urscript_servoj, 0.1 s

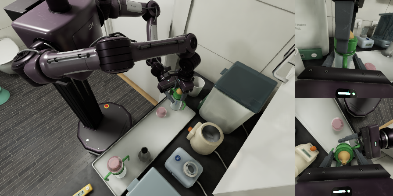R joints 110 -8 -122 59 -69 35 122, 564 35 142, 0 -1 -100, -58 82 0, 66. L joints 70 47 -119 104 36 -13 -112, 564 37 88, 74 -65 -17, -66 -75 0, 57. Torso joints 734. Base. Camera 539 -462 775, -16 54 -83, 95 31 2
servoj([1.9235, -0.1356, -2.1373, 1.0373, -1.2089, 0.6022, 2.1369]) # right
rq_move(101) # right
servoj([1.2197, 0.8247, -2.0799, 1.8102, 0.6274, -0.2290, -1.9468]) # left
rq_move(122) # left
set_torso([0.734])
set_base([0.000, 0.000, 0.0000])

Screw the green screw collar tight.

servoj([1.9658, -0.1514, -2.2109, 1.0730, -1.1229, 0.6612, 1.7600]) # right
rq_move(100) # right
rq_move(139) # left
set_base([0.000, 0.000, -0.0002])
